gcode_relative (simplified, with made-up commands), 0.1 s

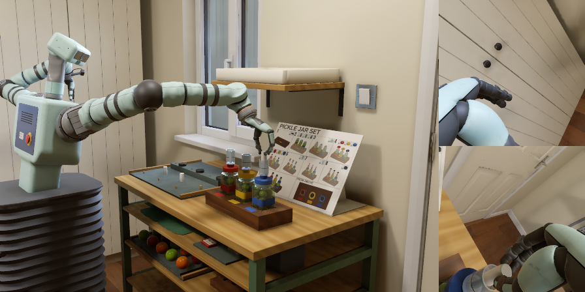R 480 -685 236, -1 -4 -100, 23 -97 4, 12, tips 13 27 104, 19 52 105, 5 51 105. L 305 467 346, 0 -1 -100, -41 -91 1, 81, tips 13 10 103, 18 -89 104, 3 -90 105. Base. Camera -505 -1668 525, 62 76 -19, 77 -63 -1

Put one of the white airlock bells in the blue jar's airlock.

T1 G91 G1 X-0.1 Y0.5 Z-2.9 A0.0 B0.0 C0.0 S0.0
